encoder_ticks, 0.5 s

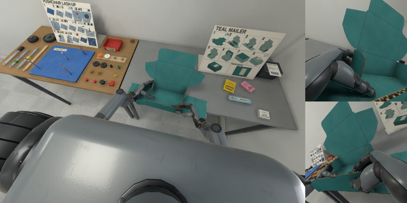R joints -36 23 -12 123 88 -35 -5, 356 -94 859, 8 93 -35, 100 -7 4, 13, tips 16 31 123, 25 61 124, 6 60 124, -13 56 121. L joints -13 22 -15 98 109 -29 -37, 472 88 817, 20 -88 -43, -94 -5 -33, 95, tips 35 3 125, 30 -117 117, 6 -101 125, -18 -106 121. Torso joints 724. Base. Head 12 66. Camera 106 13 1455, 41 9 -91, 21 -98 0
1640,2309,1907,3445,3051,1652,1990,13,16,31,123,25,61,124,6,60,124,-13,56,121,1898,2302,1879,3169,3289,1714,1625,95,35,3,125,30,-117,117,6,-101,125,-18,-106,121,724,0,0,2048,2185,2795

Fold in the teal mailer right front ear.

1641,2335,2009,3411,3169,1576,1936,41,16,15,123,26,76,124,6,77,124,-15,76,121,1897,2280,1890,3147,3294,1700,1573,95,17,6,124,30,-115,118,6,-101,125,-18,-104,121,723,0,0,2048,2185,2795
